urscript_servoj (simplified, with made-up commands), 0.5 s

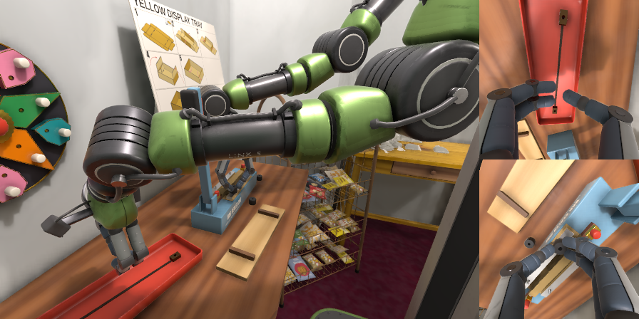R joints -35 35 40 -5 -112 -8, 507 66 85, 4 3 -100, 73 68 5, 12, tips 0 -15 145, 12 13 145, -12 14 146. L joints 25 15 70 36 -57 122, 589 389 78, 7 -2 -100, 93 -35 7, 9, tips 0 14 129, 12 -13 131, -12 -13 131. Torso joints 826. Base. Camera 296 620 382, 31 -88 -35, -94 -34 2
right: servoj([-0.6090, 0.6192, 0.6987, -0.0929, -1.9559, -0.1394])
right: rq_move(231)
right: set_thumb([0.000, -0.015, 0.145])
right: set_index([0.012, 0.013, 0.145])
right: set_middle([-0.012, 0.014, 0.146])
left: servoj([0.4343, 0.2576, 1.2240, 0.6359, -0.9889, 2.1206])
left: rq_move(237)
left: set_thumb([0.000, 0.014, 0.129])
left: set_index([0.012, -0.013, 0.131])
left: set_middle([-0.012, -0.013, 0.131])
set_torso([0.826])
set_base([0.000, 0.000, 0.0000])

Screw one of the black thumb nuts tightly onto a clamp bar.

right: servoj([-0.4989, 0.5116, 0.8840, 0.5220, -1.7775, 0.9606])
right: rq_move(255)
right: set_thumb([0.000, 0.006, 0.134])
right: set_index([0.012, 0.001, 0.140])
right: set_middle([-0.012, -0.003, 0.139])
left: servoj([0.4328, 0.2576, 1.2244, 0.6343, -0.9885, 2.1226])
left: set_index([0.012, -0.012, 0.130])
left: set_middle([-0.012, -0.012, 0.130])
